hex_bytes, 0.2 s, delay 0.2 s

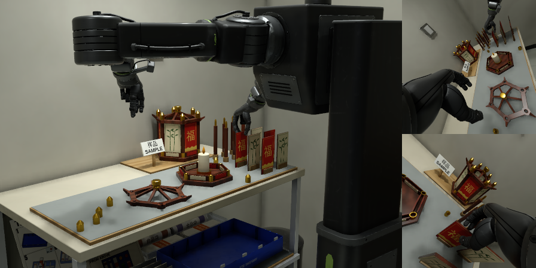R 148 365 1669, 0 100 0, -70 0 71, 21, tips 13 23 104, 20 56 105, 5 56 105, -8 34 55, -18 33 50. L -182 222 1292, 0 100 0, -9 0 -100, 54, tips 12 -6 105, 20 -72 105, 5 -73 105, -8 -34 55, -18 -33 50. Base. Camera 507, 0 22 98, 100 0 0

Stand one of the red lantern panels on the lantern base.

802807805800800800BB0800800800800800800800800800800800800800800800800800800800800800517800800800800800800800800800800800800800800800800800800
